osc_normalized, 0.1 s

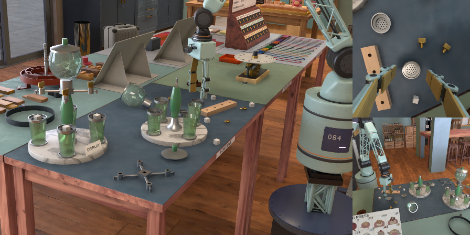R 89 -650 64, 0 0 -100, -83 -56 0, 90. Camera 2210 -547 738, -93 -9 -36, -11 99 5

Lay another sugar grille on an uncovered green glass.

[0.000, 0.003, -0.053, 0.013, 0.002, 0.000, -0.02]
